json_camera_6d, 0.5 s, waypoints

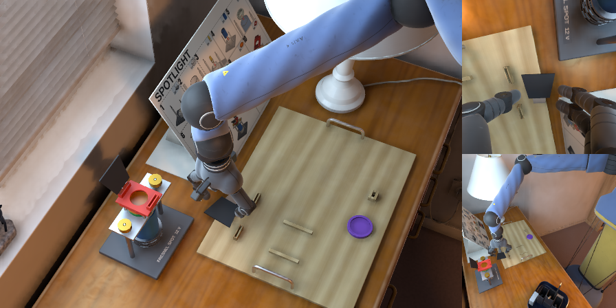R -14 104 1667, 8 50 86, -76 -53 38, 66, tips 0 -45 172, 15 43 174, -15 43 174. Base. Camera 2222, -1 -58 -81
{"arm": {"position": [-0.014, 0.104, 1.667], "rotation": [-0.645, 0.684, -0.341, -0.760, -0.527, 0.380], "gripper": 0.066, "thumb": [0.000, -0.045, 0.172], "index": [0.015, 0.043, 0.174], "middle": [-0.015, 0.043, 0.174]}, "base": [0.000, 0.000, 0.000]}

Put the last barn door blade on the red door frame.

{"arm": {"position": [-0.016, 0.113, 1.677], "rotation": [-0.643, 0.680, -0.353, -0.762, -0.527, 0.375], "gripper": 0.066, "thumb": [0.000, -0.045, 0.173], "index": [0.015, 0.044, 0.174], "middle": [-0.015, 0.044, 0.174]}, "base": [0.000, 0.000, 0.000]}
